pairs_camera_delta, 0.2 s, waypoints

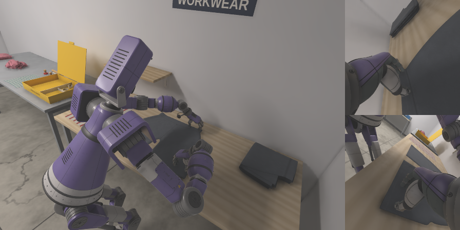R 46 297 1041, -7 85 53, -81 -36 46, 52, tips 15 13 125, 21 80 126, 4 80 125, -12 81 122. L 169 96 1381, 5 70 72, -94 -20 26, 52, tips 15 -13 125, 21 -80 126, 4 -80 125, -12 -81 122. Base. Camera 1639, 7 -84 -53

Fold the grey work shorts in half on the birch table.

R: position x=+2 y=+7 z=+1 rotation rx=+0.0 ry=+0.1 rz=+0.0 grip=+1 thumb thumb_x=+0 thumb_y=+0 thumb_z=+0 index index_x=+0 index_y=-1 index_z=+0 middle middle_x=+0 middle_y=+0 middle_z=+0 ring ring_x=+0 ring_y=+0 ring_z=+0 | L: position x=+0 y=+5 z=+4 rotation rx=+0.1 ry=+0.1 rz=-0.1 grip=+1 thumb thumb_x=+0 thumb_y=+0 thumb_z=+0 index index_x=+0 index_y=+0 index_z=+0 middle middle_x=+0 middle_y=+0 middle_z=+0 ring ring_x=+0 ring_y=+0 ring_z=+0 | base forward=+0 left=+0 turn_left=+0.0
